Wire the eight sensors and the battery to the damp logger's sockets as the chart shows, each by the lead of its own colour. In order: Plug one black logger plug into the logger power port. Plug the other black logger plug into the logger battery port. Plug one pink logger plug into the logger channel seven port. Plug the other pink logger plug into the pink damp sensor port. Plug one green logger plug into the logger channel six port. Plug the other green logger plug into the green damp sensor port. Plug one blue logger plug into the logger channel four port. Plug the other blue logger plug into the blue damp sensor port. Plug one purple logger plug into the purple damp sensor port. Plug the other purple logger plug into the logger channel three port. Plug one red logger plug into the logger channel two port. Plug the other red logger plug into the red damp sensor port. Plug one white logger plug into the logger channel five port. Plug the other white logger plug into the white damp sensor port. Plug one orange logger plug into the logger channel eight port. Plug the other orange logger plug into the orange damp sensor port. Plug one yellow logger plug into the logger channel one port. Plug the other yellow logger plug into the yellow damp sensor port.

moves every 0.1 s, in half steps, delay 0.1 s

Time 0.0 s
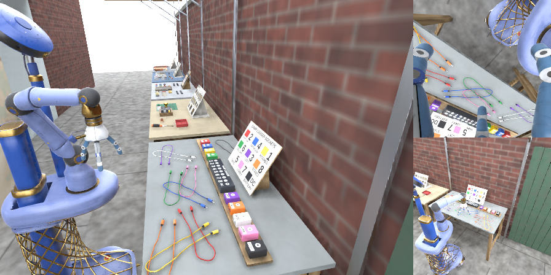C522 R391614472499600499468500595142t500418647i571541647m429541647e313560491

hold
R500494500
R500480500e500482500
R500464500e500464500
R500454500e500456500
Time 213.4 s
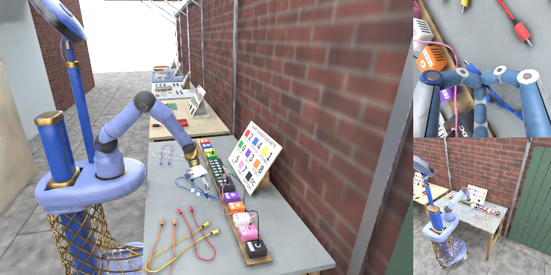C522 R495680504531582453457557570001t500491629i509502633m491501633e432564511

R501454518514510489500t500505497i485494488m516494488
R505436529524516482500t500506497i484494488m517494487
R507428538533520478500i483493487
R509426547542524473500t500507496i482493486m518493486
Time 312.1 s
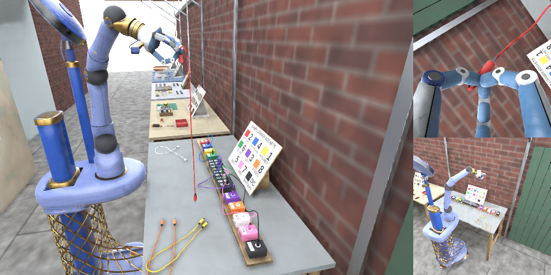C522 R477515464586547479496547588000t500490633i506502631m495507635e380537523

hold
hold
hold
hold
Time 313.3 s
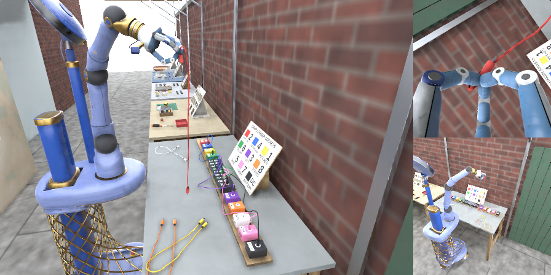C522 R477515464586547479496547588000t500490633i506502631m495507635e380537523

hold
hold
hold
hold
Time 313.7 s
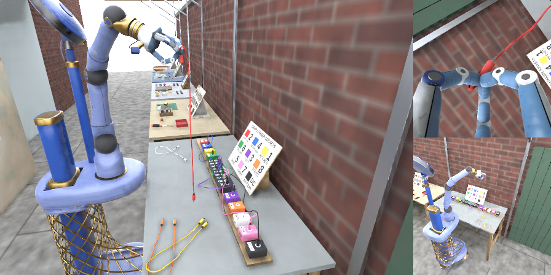C522 R477515464586547479496547588000t500490633i506502631m495507635e380537523

hold
hold
hold
hold
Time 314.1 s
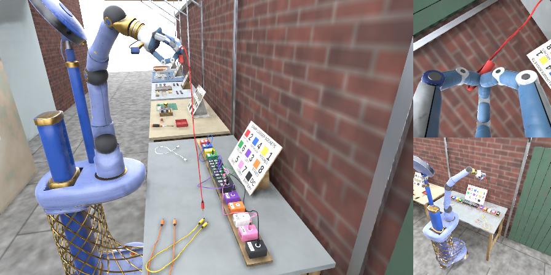C522 R477515464586547479496547588000t500490633i506502631m495507635e380537523

hold
hold
hold
hold
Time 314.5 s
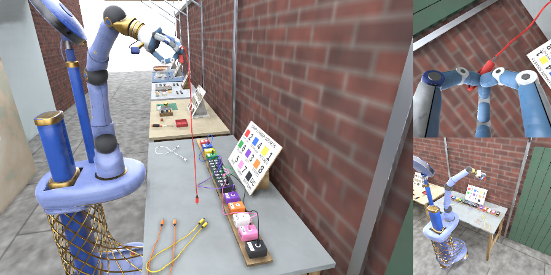C522 R477515464586547479496547588000t500490633i506502631m495507635e380537523

hold
hold
hold
hold
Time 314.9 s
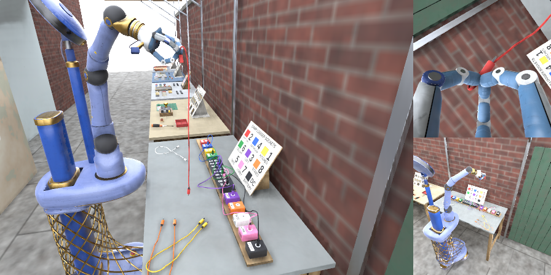C522 R477515464586547479496547588000t500490633i506502631m495507635e380537523

hold
hold
hold
hold
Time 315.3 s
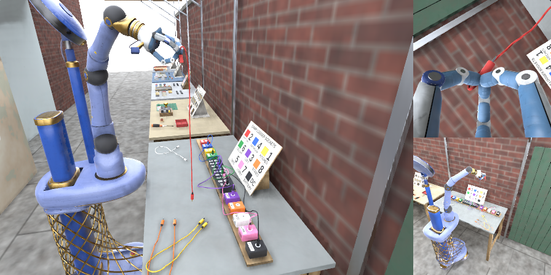C522 R477515464586547479496547588000t500490633i506502631m495507635e380537523

hold
hold
hold
hold
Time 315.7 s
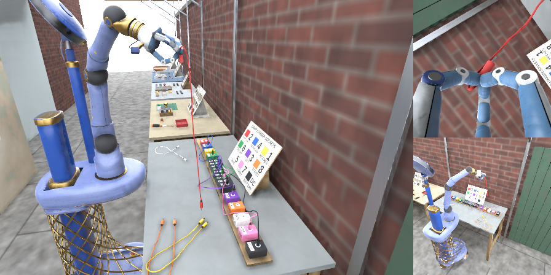C522 R477515464586547479496547588000t500490633i506502631m495507635e380537523

hold
hold
hold
hold
